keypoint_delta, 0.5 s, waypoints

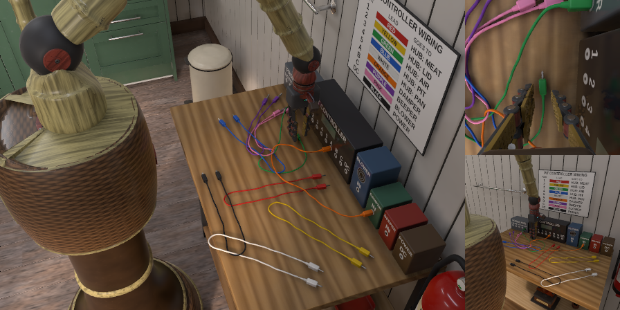R 188 1051 1140, 0 100 -1, 95 0 32, 28. Base. Camera 1088, -2 71 70, 100 3 0

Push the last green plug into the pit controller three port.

R500511500527501508474501491 B500500500
